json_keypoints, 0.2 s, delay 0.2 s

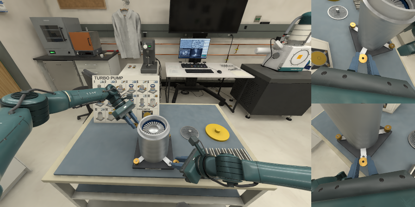R 391 -14 77, 35 62 -70, 87 -49 0, 22. L 535 210 109, -21 -64 -74, -95 31 0, 22. Base. Head 11 34. Camera 116 18 550, 81 16 -57, 20 -98 0
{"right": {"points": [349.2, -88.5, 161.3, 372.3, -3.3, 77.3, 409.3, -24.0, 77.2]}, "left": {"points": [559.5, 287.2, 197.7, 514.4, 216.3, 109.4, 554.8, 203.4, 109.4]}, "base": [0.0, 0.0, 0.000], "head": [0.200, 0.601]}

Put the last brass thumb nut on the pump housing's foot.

{"right": {"points": [348.9, -88.6, 161.3, 381.8, -8.9, 77.2, 399.3, -18.6, 77.2]}, "left": {"points": [560.6, 289.6, 164.5, 523.8, 212.8, 79.3, 542.7, 206.3, 79.3]}, "base": [-0.1, -0.1, 0.000]}
